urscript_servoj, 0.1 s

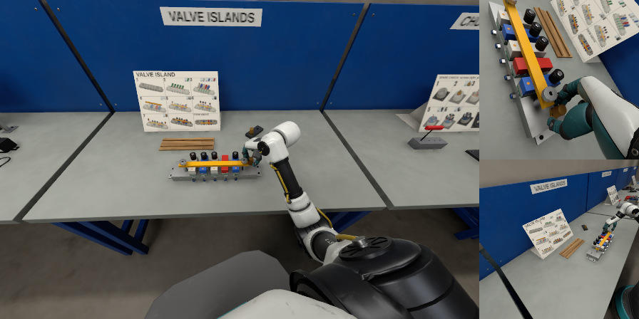R joints 18 22 122 32 -97 -3, 474 -262 67, 0 0 -100, 94 35 0, 26, tips 18 29 124, 24 67 125, 7 74 127, -10 40 66, -21 39 60. Torso joints 332. Base. Head -23 46. Camera 88 -33 571, 61 -27 -74, -39 -92 2
servoj([0.3068, 0.3761, 2.1324, 0.5629, -1.6930, -0.0563])
rq_move(185)
set_thumb([0.018, 0.029, 0.124])
set_index([0.024, 0.067, 0.125])
set_middle([0.007, 0.074, 0.127])
set_ring([-0.010, 0.040, 0.066])
set_little([-0.021, 0.039, 0.060])
set_torso([0.332])
set_base([0.000, 0.000, 0.0000])
set_head([-0.4015, 0.7949])

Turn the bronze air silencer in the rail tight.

servoj([0.3108, 0.4472, 2.0943, 0.6236, -1.6526, -0.0426])
rq_move(191)
set_thumb([0.015, 0.027, 0.124])
set_middle([0.006, 0.065, 0.125])
set_base([0.000, 0.000, -0.0003])
